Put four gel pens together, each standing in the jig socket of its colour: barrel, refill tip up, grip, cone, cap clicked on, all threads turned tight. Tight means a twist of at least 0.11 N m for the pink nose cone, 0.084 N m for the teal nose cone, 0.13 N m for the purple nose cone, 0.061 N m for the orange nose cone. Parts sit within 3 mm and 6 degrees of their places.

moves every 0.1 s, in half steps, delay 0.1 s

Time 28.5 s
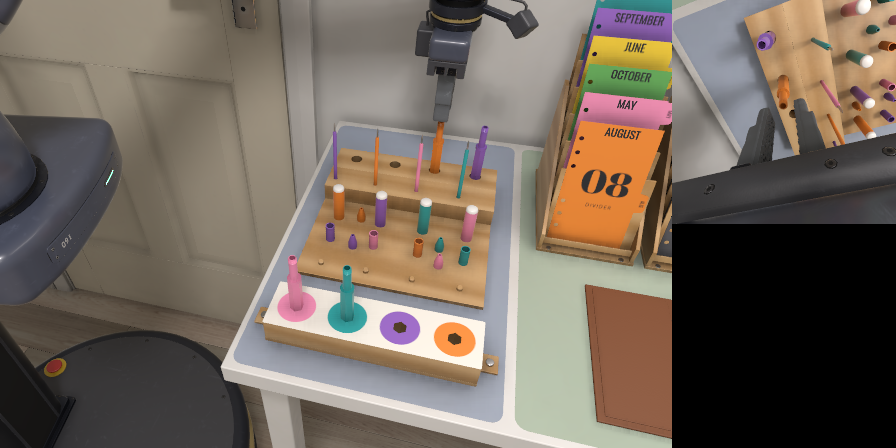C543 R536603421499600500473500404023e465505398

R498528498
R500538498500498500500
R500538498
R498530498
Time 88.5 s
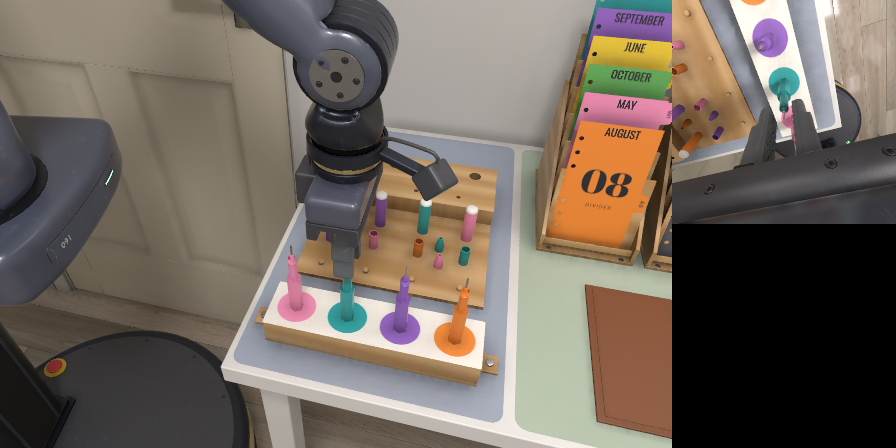C543 R501604351500600500473500404023e446483363

R496422513
R492442542
R489476571
R487520583
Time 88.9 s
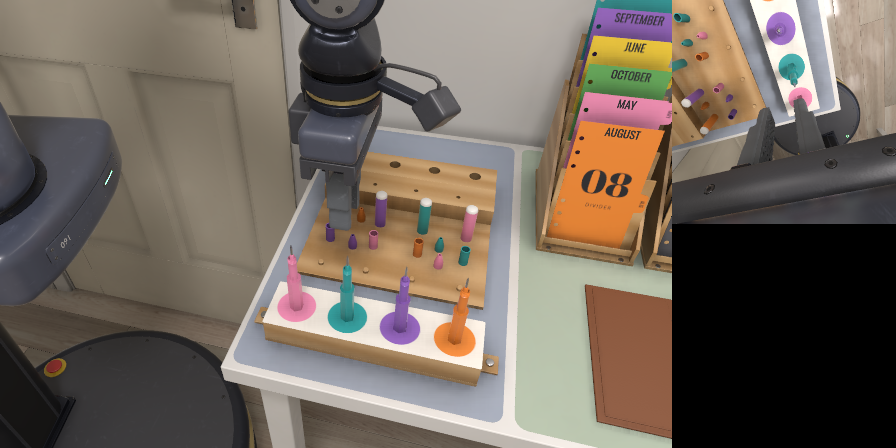C543 R501591355500600500473500404023e438477367

R488550579
R490564579
R490568575
R491568568
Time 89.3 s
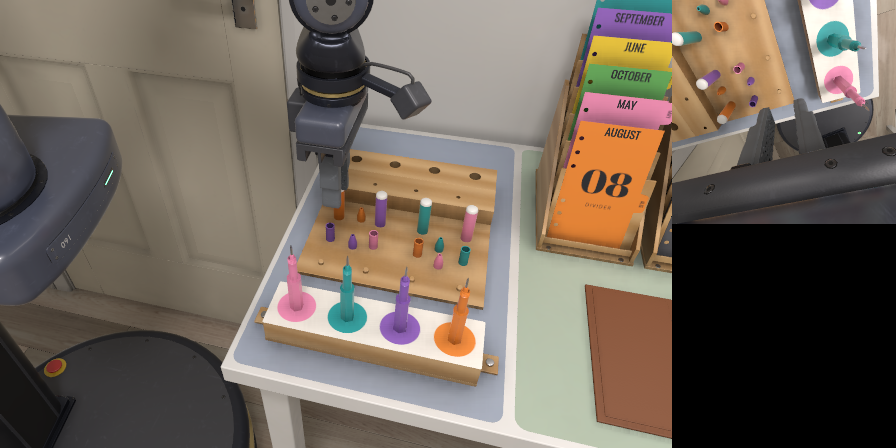C543 R498602375499600500473500404023e442478374

R490568564
R492562552
R494554537
R496548523
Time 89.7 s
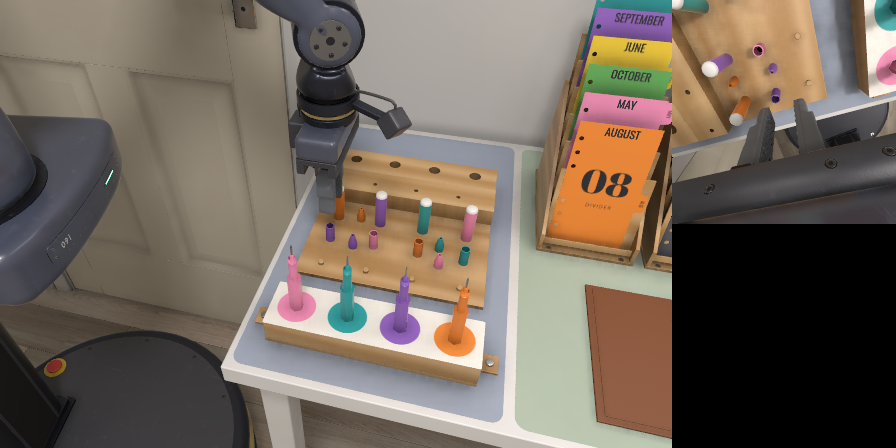C543 R496616388499600500473499404023e450485382

R496540513
R497528505
R498518500
R500508498
